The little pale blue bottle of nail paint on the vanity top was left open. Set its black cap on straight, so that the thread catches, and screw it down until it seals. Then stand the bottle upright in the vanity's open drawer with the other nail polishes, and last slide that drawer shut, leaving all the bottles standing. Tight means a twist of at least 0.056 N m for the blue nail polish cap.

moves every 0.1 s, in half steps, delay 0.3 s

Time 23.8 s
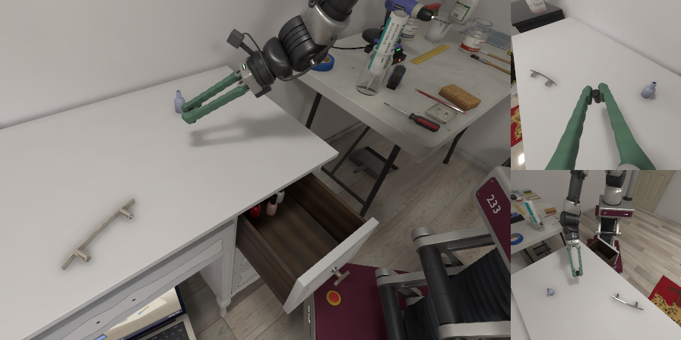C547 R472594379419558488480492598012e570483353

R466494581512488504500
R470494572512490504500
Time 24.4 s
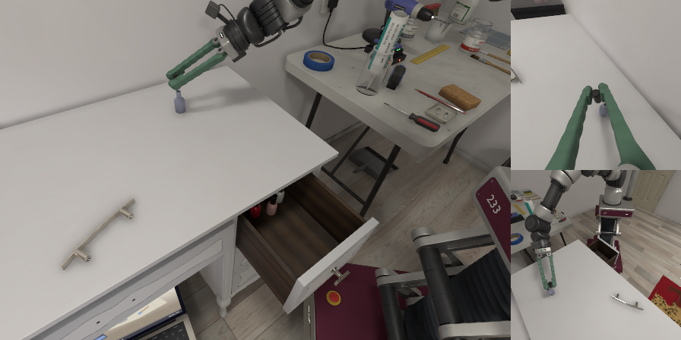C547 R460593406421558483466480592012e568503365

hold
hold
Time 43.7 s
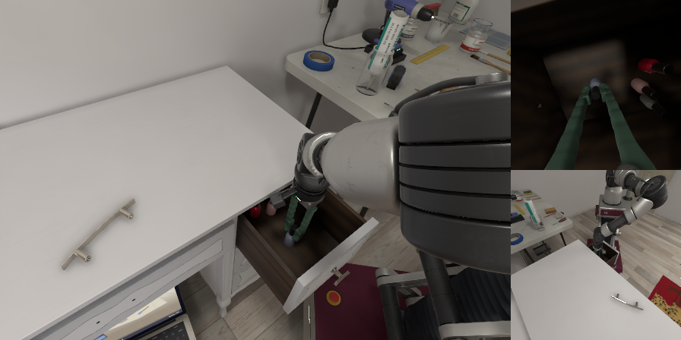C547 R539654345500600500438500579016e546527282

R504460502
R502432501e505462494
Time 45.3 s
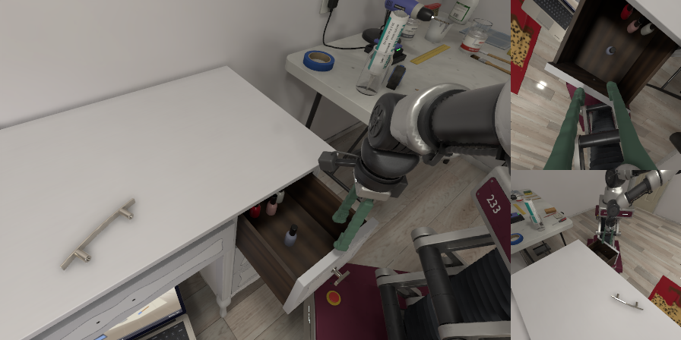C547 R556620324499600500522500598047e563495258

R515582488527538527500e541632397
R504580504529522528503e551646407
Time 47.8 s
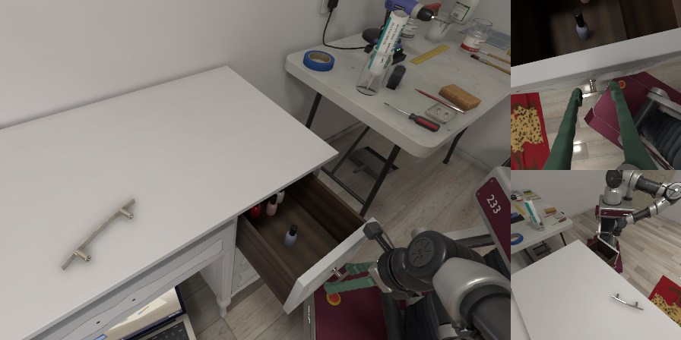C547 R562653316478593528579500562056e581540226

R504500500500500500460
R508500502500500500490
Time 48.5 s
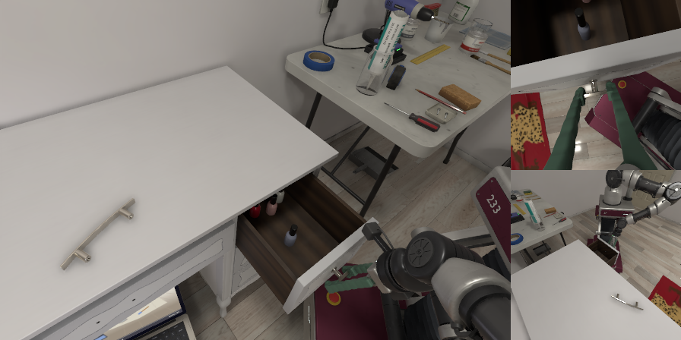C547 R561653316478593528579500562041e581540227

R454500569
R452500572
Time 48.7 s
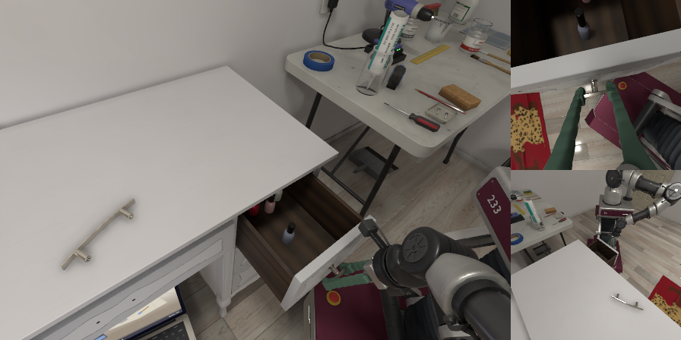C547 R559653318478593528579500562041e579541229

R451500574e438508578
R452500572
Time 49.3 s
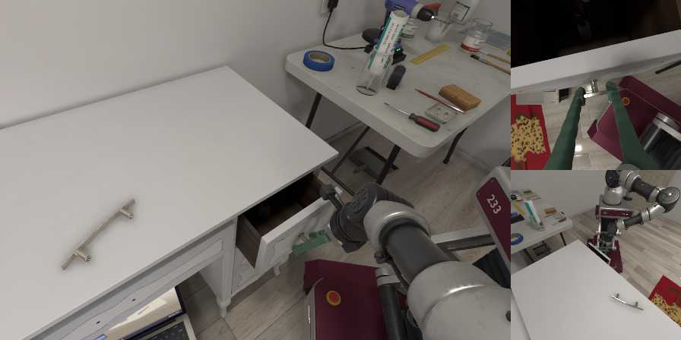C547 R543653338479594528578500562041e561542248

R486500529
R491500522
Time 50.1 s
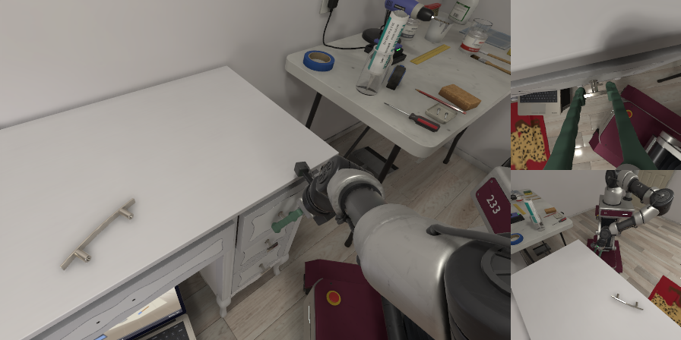C547 R533653352478594528578499562041e553541261

R498500513
R499500511
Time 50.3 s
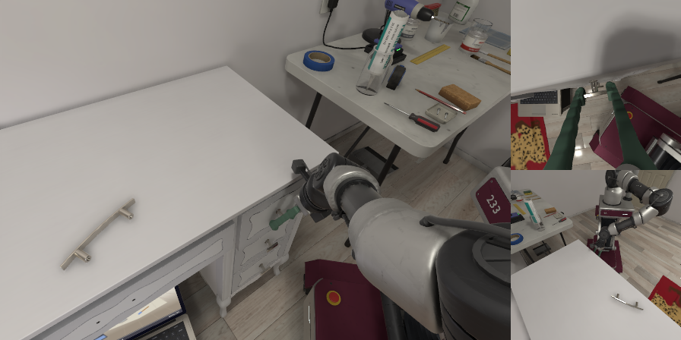C547 R532653353478593528578499562041e552541263

hold
R499500511
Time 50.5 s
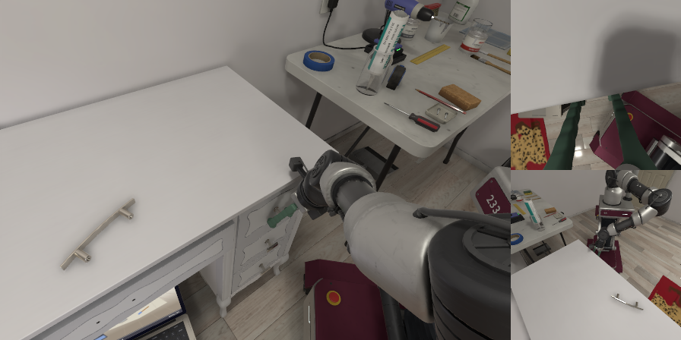C547 R530653355478593528578499562041e552541265

hold
hold
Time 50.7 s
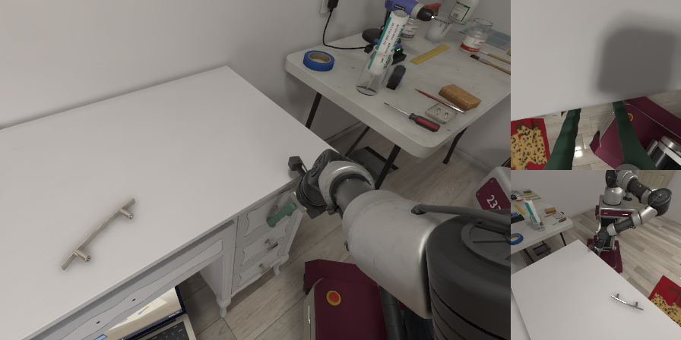C547 R530653355479594528578499562041e551540265

R502500505499500502525
R504500502
R505502498
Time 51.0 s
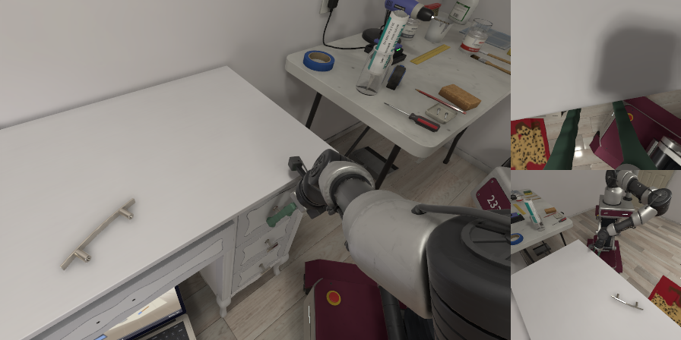C547 R530653355478593528578499562041e551540265

R507498495
R516492481e504500493
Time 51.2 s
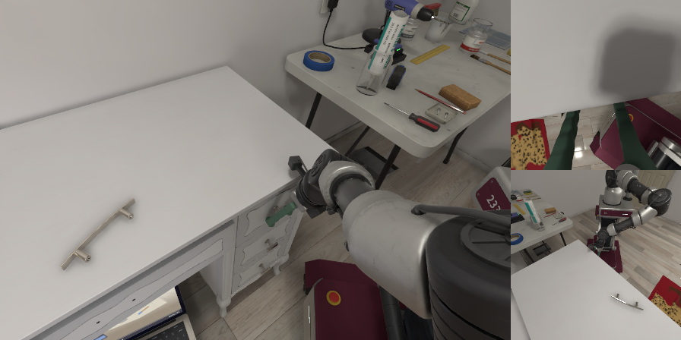C547 R530653356478593528578500562054e551541265

R528482467500500500508e513492471
R540466453
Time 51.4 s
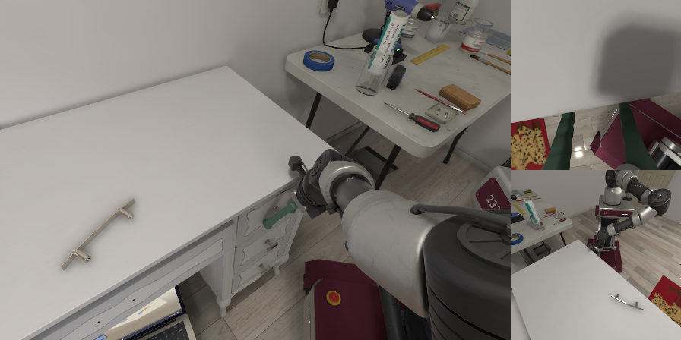C547 R530653355478593528578500562067e551541265

R548452446500500500515
R548444446
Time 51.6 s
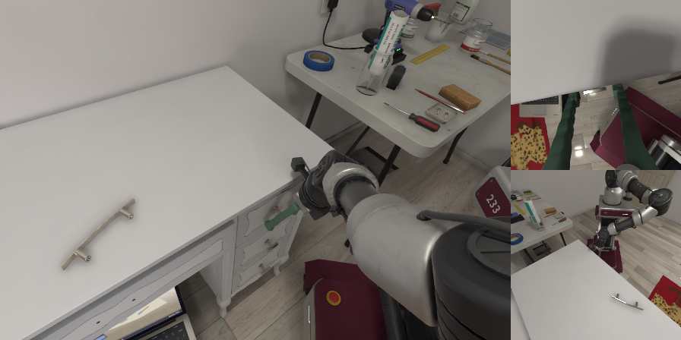C547 R532652353478593528578500562071e552541263

R540442451500500500508e524442461
R531454466e517454475
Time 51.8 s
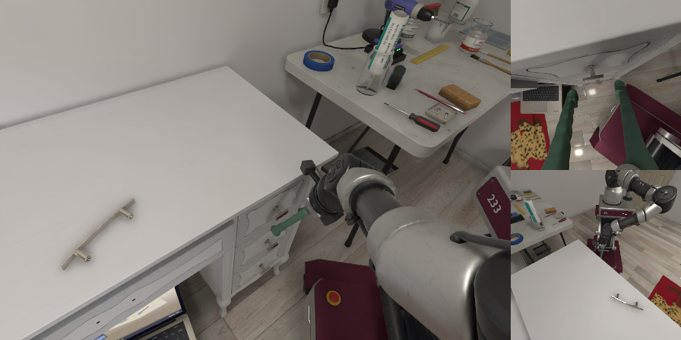C547 R536648347477593528578500562079e555538257

R522470478e507468495
R512484490e498478504
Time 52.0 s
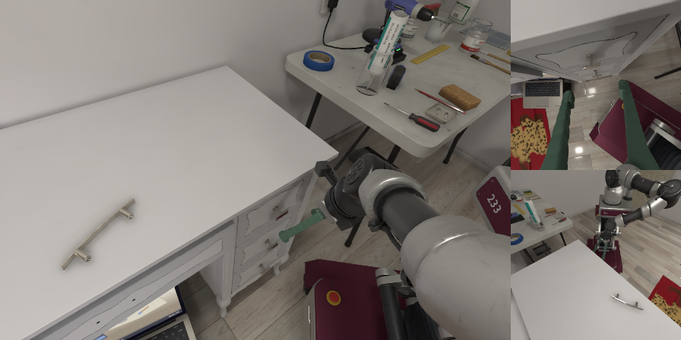C547 R541641342477593528578500562094e559533251

R506496496e493490510
Re490496515
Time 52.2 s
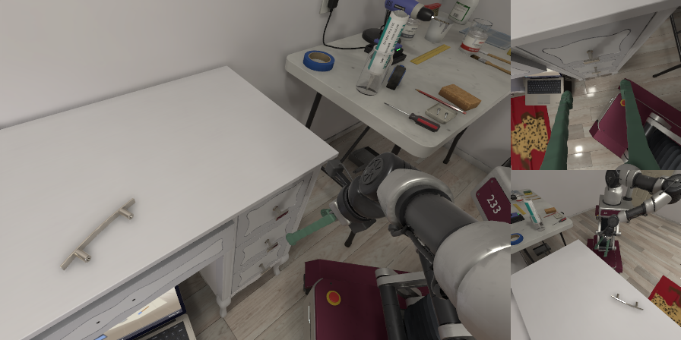C547 R544636338477593529578500562096e562528247

hold
hold
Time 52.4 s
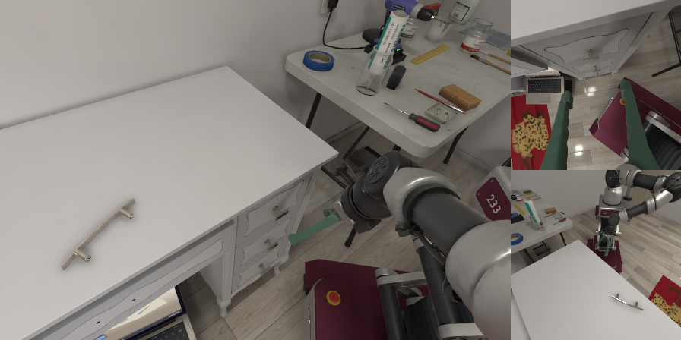C547 R544635337477593529578500562096e563526245

hold
hold
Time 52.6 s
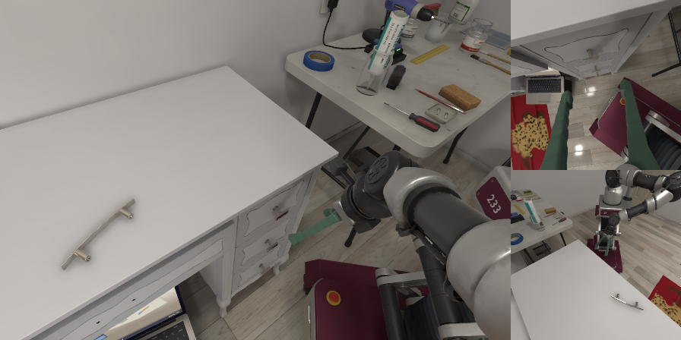C547 R544635337477593528578500562096e563526245

hold
hold
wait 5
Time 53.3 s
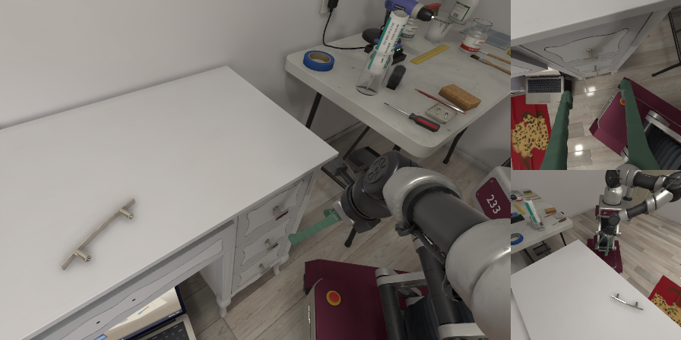C547 R544635337477593528578500562096e563526246

hold
hold
hold
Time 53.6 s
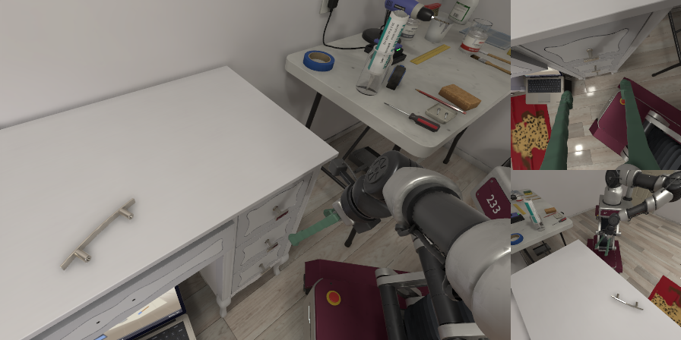C547 R544635337477593528578500562096e563526246

hold
hold
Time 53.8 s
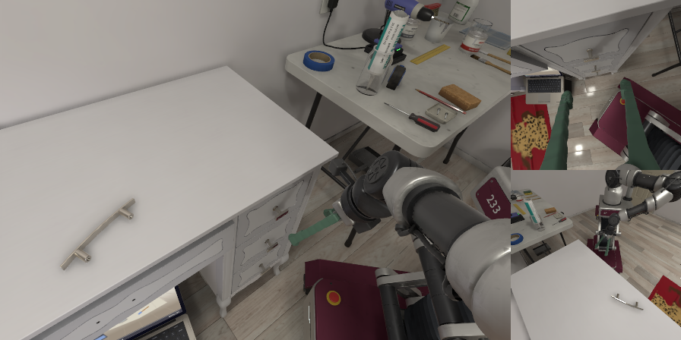C547 R544635337477593528578500562096e563526246

done
